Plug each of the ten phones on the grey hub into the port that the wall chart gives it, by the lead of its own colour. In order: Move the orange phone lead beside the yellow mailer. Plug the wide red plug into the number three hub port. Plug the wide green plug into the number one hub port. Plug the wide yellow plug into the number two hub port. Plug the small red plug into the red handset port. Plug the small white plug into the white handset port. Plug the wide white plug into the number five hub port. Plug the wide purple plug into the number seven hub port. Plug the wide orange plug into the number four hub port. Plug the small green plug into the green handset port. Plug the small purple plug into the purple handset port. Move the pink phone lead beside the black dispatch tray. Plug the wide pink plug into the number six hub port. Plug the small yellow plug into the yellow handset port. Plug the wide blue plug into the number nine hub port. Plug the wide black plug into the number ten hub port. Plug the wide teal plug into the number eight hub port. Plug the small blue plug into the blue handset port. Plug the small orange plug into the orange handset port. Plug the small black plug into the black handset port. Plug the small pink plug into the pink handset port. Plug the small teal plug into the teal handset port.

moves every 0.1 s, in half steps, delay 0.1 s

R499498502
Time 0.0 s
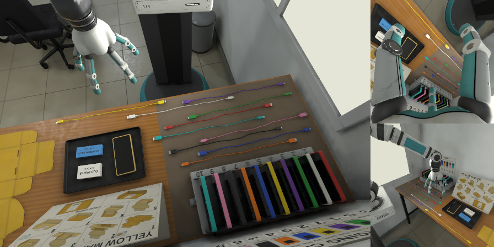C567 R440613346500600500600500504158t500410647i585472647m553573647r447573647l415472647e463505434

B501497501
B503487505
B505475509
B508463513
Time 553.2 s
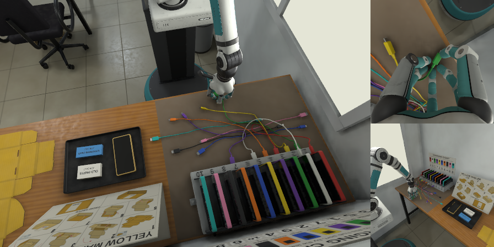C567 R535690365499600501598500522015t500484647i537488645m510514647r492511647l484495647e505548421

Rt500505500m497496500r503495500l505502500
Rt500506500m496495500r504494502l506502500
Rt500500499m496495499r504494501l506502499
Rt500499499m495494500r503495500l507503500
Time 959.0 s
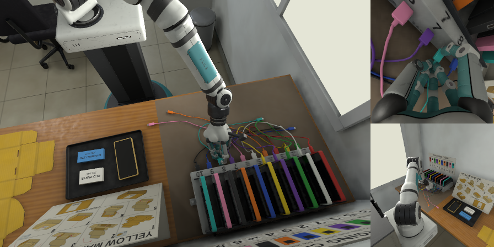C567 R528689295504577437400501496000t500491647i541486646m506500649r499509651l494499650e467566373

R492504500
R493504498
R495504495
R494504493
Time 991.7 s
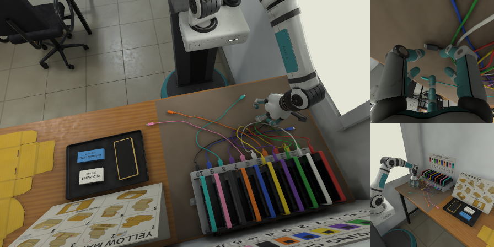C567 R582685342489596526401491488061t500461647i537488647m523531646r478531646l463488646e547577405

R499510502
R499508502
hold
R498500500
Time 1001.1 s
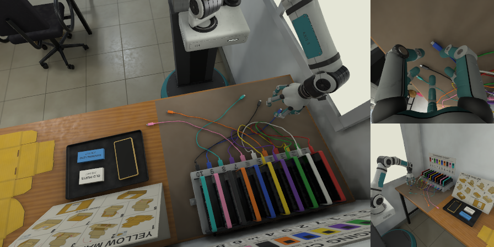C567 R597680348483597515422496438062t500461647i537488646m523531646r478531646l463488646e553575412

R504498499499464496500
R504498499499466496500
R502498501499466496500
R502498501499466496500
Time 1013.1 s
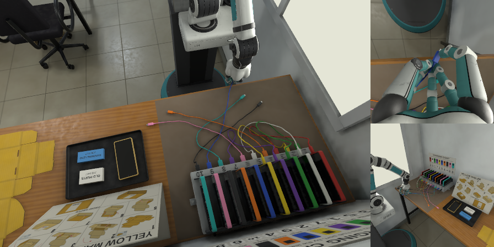C567 R553682383509598519575506434000t500491646i535488646m506501649r496505650l489496648e523554444

R494490493501516496500
R491486488501526494500
R488482484500532492500
R489480482501534489500
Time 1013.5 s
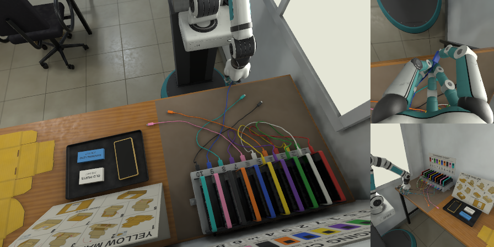C567 R552680381515597518565504424000t500491646i535488646m506501649r496505650l489496648e521554445

R490480484501534489500
R489482482502536491500
R489482482503536489500
R491482480503534489500
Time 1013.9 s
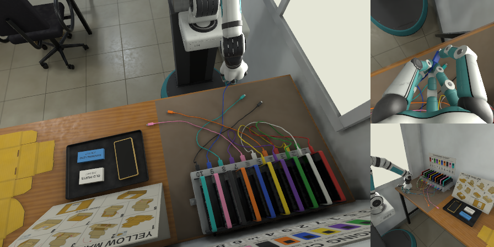C567 R550676377526596514543501410000t500491646i535488646m506501649r496505650l489496648e520553447

R490484478503534489500
R490486478505534488500
R490486478505534488500
R492484475505534488500
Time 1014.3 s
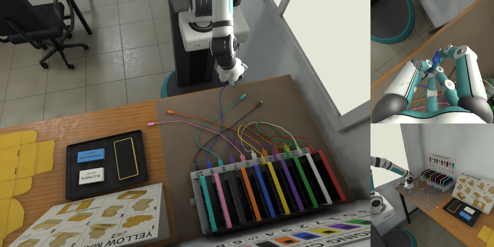C567 R549673371537592509518502402000t500491646i535488646m506501649r496505650l489496648e519553447

R492484475505534488500
R492486475507534488500
R492488475507534486500i494503498m489492493r509488492l513505492
R492488475507534486500i495503499m489492494r509488493l512505493
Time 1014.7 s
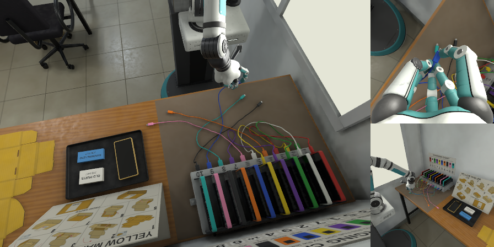C567 R548670366547588502492507401000t500491646i535488646m506501649r496505650l489496648e518554446

R492488475507532486500t500507496i494503498m489491493r510487492l513505492
R491488473509532485500t500506497i495502499m490493494r509488493l512505493
R493488473509532485500i495502498
R493488471509532485500
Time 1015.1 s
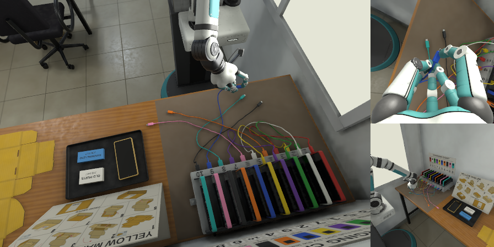C567 R547667359556583495469515406000t500491646i535488646m506501649r496505650l489496648e517554443

R493488471510532483500t500507496i494503498m488492493r510487492l513505492
R493490471510530483500m489492493r509488492
R495492470510530483500i493503497m488491492r510486491l514505491
R497492470512530483500i494503498m489492493r509488492l513505492
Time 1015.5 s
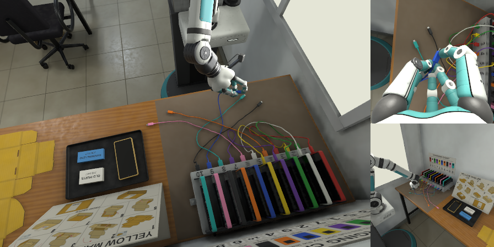C567 R546665352563576487451527417000t500492646i535487646m506501649r496505650l490496648e515555440

R497492470512530483500t500506497m489493494
R496494468512528483500i495503498r508489493l512505493
R498496467512528481500i493503498r509488493l513505492
R498498467514528480500i494503498m489494494r508489494l512505493
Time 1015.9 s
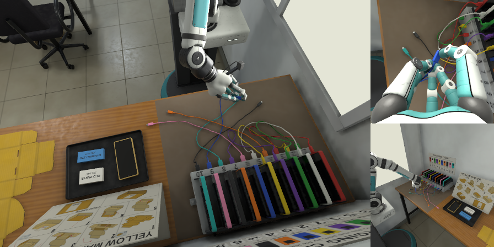C567 R545664345569569480439542433000t500491646i536487646m507500649r497504650l490496648e514556435

R498496467514528480500t500507496i493503498m488493494r509488493l513505492
R500498467514528480500t500508495i492504497m487492492r510487491l515506491
R502500467516526480500t500509495i491504497m486490491r511485490l516506490
R502500467515526478500
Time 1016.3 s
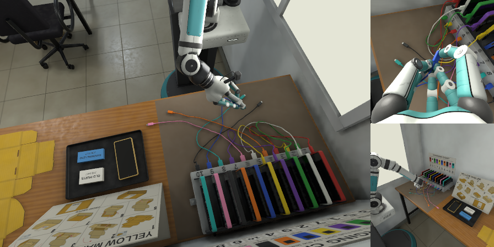C567 R546663337574561472434558452000t500492646i535487646m506500649r497505650l490497648e512558429

R502500467515526478500t500508496
R502502467515524478500m488491492
R502502467515524478500
R504502466515524478500t500506497i493503498m489493494r509486492l514504492
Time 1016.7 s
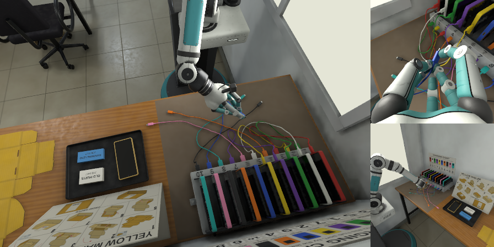C567 R547664329578552464438573472000t500492646i535488646m505499648r497506650l490497648e511561423

R504502466515524478500t500507496i492504498m488492493r510485491l515504491
R506504466517524477500t500508495i491504497m487491492r510484490l516505490
R506504466517522477500
R506504466515522478500
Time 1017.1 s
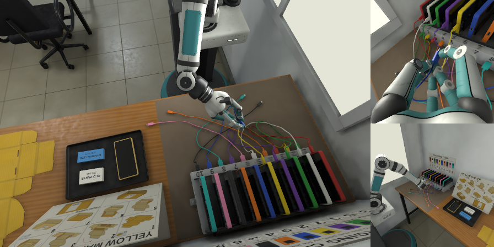C567 R548664322579545457447584491000t500492646i535488646m506499648r497505650l490497648e511563418

R506506466517522475500
R508506465517522475500
R510506465517522475500t500507497i493503498m489493494r509486492l514504492
R512506464517520475500t500508496i492503497m488492493r510485491l515505491
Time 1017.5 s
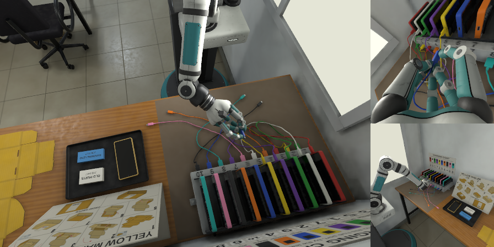C567 R550666312578536449465593512000t500492646i535488646m505499648r497505650l490497648e511567410

R512506466516520473500i491504497m487491492r510484490l516505490
R514508466516520473500t500508496i493503498m488493494r509486492l514505492
R517510467515516476500t500507497i495503498m489495495r508487493l513504493
R520510462508510484500t500508496i493503498m489493494r509486492l514505492
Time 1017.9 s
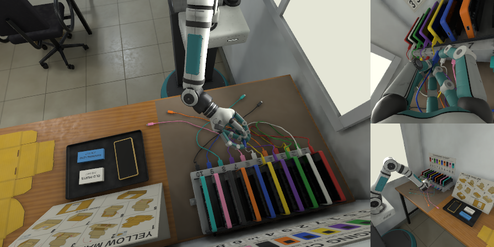C567 R553668304576528442487595528000t500491646i535488646m506499648r497505650l490497648e512572404

R521512458501504489500t500507497i495503498m490495495r508488493l513504493
R517510467t500507496
R510504481500502498500i494503498m489494494r508487492l513504492
R502498493
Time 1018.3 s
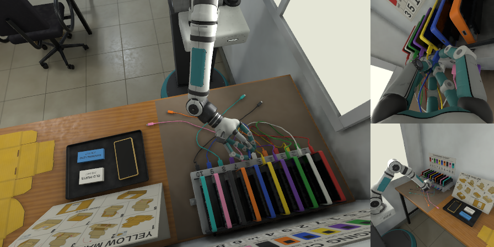C567 R557670296577524440494595530000t500492647i535488646m506499648r497506650l490497648e513577398

hold
Rl512504493
hold
hold
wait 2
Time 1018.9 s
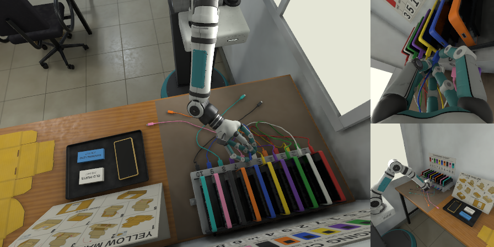C567 R557670295576524440495595530000t500491647i535488646m505499648r497506650l490497648e514577398

R500498502
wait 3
R501500496498500500500
R501500489496500499500
R501500487494500499500
R501500489494502499500
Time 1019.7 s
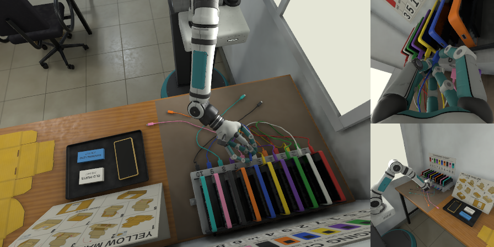C567 R557671294576522439495596528000t500491647i535488646m505499648r497506650l490497648e514578397

R502500491
R502498493
R501496496
R501498496
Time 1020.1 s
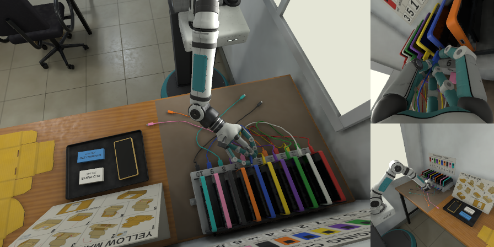C567 R558671292576521438495596526000t500491647i535488646m505499648r498507650l491498648e514579396

R501498496
R501498496t500508496i493503498m489494494r508485492l513503493
Rt500509495i492503497m488492493r509483490l514503491
Rt500510494i491503496m487491492r510482489l516504490
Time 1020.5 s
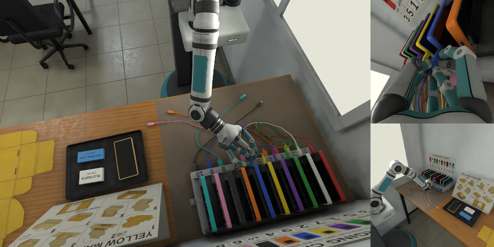C567 R558671291576521438495596526000t500491647i535488646m505498648r498507651l491498648e514580395

hold
Ri491503497l515504491
hold
R500498498
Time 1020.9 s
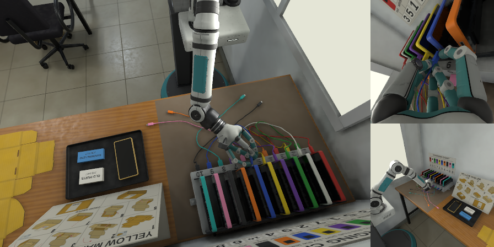C567 R558671291576521438495596526000t500491647i534488645m505498648r498507650l491498647e514580395

R501498496
hold
hold
hold
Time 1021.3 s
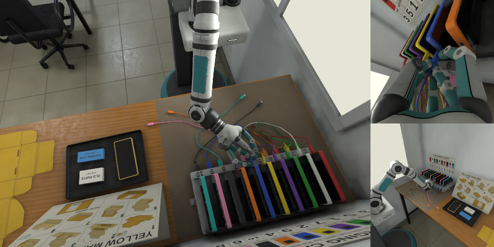C567 R558671291576521438495596526000t500490647i533489645m505498648r498507650l491498647e514580395

hold
R498496499500504500500
R496496499500508500500t500511494
R494496499500510500500
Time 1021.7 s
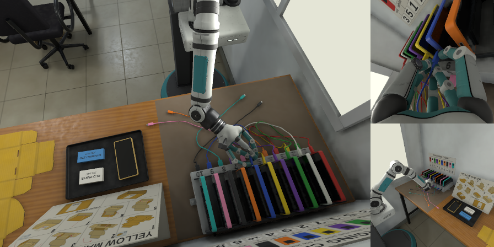C567 R558671290574521436496596527000t500490647i533489645m505498648r498507650l491498647e515579396

R497496503i495502499m487492493r508483491l514504492
Rt500508496i501500500m490496495r506487493l510502494
R499498502498502500500t500507497i505499502m491498497r504489495l508502496
hold
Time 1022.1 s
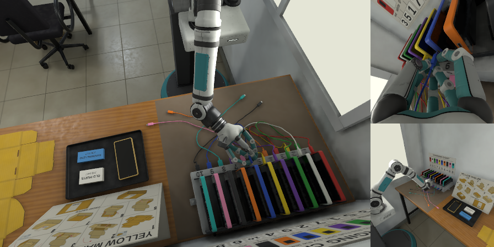C567 R558670290572521434497596527000t500489648i528491644m507498648r499507650l492498648e515578396

R499498502500500500500
Rt500503499i504498502m495505501r499496499l503501499
R498498500t500506499i499500501l506502501
Rt500507499i497501501
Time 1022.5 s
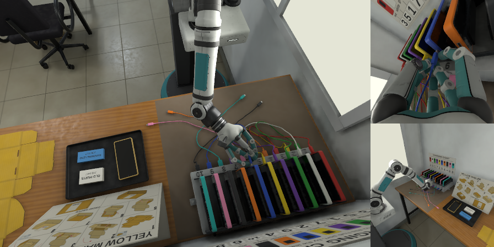C567 R557670290572521433497596526001t500489648i533490646m507498649r499507650l491498648e515578397

Rt500507498m495503500
Ri495502500
Ri495502500
Rt500508498i495502500m493499498r502491497l509501496
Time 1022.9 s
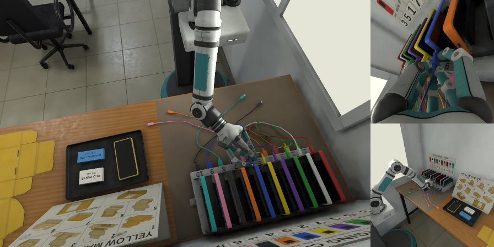C567 R557670290572521433497596526001t500491649i530491647m507501650r498509651l491499651e515579396

Rt500509498i494502500l510501496
Ri494501500
Ri494502499m493498497
Rt500509496i496501498l509500496
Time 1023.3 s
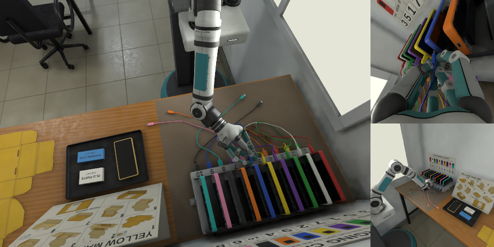C567 R557670290572521433497596526001t500492650i525492647m507502650r498510651l491500651e515579396

Rt500512494i493502496m490493494r506485493l515502493
Rt500515492i489503494m487488491r509481490l520503490
Rt500516492i489503494m486487490r510480489l521503489
hold
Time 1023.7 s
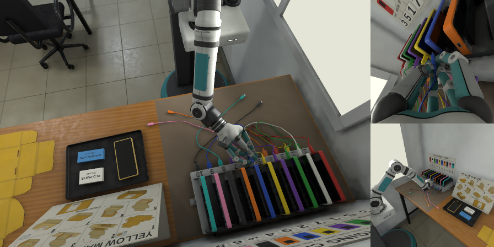C567 R557670290572521433497596526000t500494650i521494645m507502650r499509651l491501651e515579396

hold
R498498507t500517491i489503495m483486489r509479488l523504488
R497498511500500502500t500520489i486504493m481483486r511476485l526505485
R497496511502506510500t500520488l527505484
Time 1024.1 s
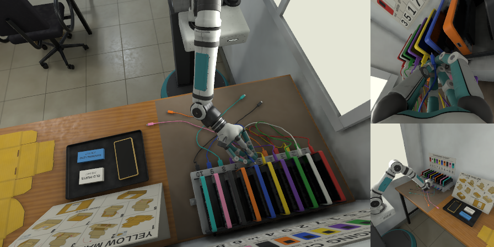C567 R557670290572521433497596526000t500494650i520494645m508502650r500509650l492501651e515578397

R498494507504510517500i486504492m481483485r512476484
R499492504507512521500
R497494505508512523500r511476485
R497494505508514523500
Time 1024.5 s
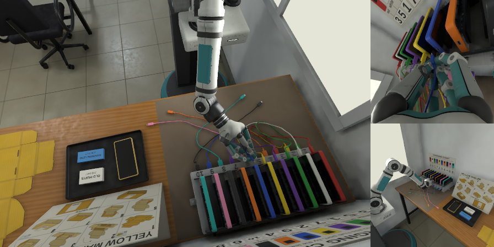C567 R557670292563532430486594531000t500494650i519495645m508501650r501509650l492502650e518572404

R499496504508514523500t500520489
R499496502506512523500
R499496502506512523500
R499496502508514523500
